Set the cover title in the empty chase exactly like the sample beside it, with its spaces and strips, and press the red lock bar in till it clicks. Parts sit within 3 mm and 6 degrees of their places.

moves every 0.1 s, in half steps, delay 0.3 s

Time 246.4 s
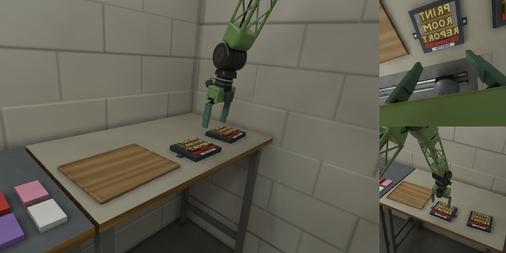C517 R525561461491599508567500574104e567401403

hold
hold
hold
hold
hold
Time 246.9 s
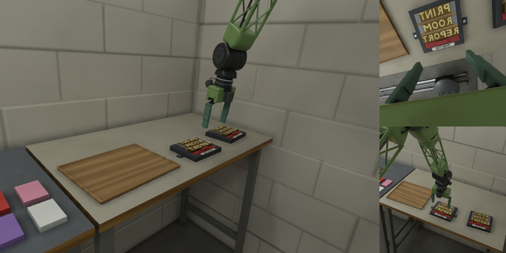C517 R525561461491599508567500574104e567401403

done
